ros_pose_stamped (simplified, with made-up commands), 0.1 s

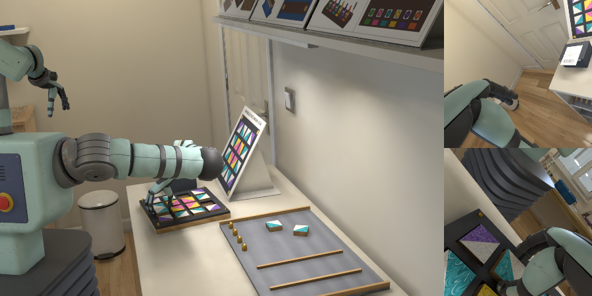R 419 -246 37, 0 0 -100, -56 83 0, 36, tips 13 15 104, 18 63 105, 4 64 105. L 402 54 379, -1 0 -100, -100 0 1, 81, tips 13 10 103, 18 -89 104, 3 -90 105. Base. Camera -1067 -868 717, 92 25 -29, 24 -97 -8
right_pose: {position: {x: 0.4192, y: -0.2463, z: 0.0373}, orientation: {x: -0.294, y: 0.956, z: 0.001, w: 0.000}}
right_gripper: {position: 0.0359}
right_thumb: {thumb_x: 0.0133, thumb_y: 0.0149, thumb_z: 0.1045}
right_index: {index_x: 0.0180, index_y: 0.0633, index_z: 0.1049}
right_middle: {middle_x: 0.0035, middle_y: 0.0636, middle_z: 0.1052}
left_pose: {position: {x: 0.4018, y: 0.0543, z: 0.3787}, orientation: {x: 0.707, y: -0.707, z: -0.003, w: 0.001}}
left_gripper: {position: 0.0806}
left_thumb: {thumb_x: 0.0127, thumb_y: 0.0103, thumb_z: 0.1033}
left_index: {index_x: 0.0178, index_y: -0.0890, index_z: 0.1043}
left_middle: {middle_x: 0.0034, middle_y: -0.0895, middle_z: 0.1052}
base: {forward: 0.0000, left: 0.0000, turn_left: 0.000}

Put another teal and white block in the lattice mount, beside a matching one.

right_pose: {position: {x: 0.4192, y: -0.2464, z: 0.0374}, orientation: {x: -0.294, y: 0.956, z: 0.001, w: 0.000}}
right_gripper: {position: 0.0387}
right_thumb: {thumb_x: 0.0133, thumb_y: 0.0133, thumb_z: 0.1045}
right_index: {index_x: 0.0180, index_y: 0.0653, index_z: 0.1049}
right_middle: {middle_x: 0.0035, middle_y: 0.0656, middle_z: 0.1052}
left_pose: {position: {x: 0.4016, y: 0.0543, z: 0.3788}, orientation: {x: 0.707, y: -0.707, z: -0.003, w: 0.001}}
base: {forward: -0.0001, left: -0.0001, turn_left: 0.000}
